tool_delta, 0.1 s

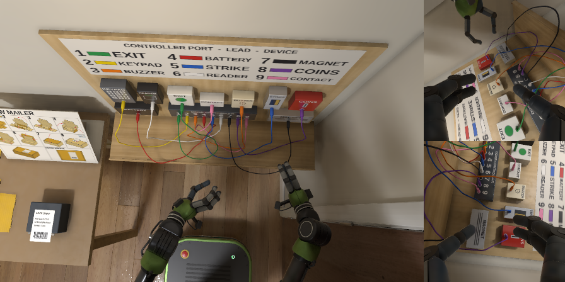R 223 1066 150, -38 1 93, -21 -97 -8, 60, tips 0 -39 138, 12 38 138, -12 38 138. L -18 1040 79, 76 3 65, -38 83 41, 60, tips 0 40 138, 12 -38 138, -12 -38 139. Base. Camera 1268, -2 98 22, 100 2 0

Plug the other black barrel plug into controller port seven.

R510509493501482534499t500500500i500500500m500500500 L500497496500500500499t500500500i500500500m500500500
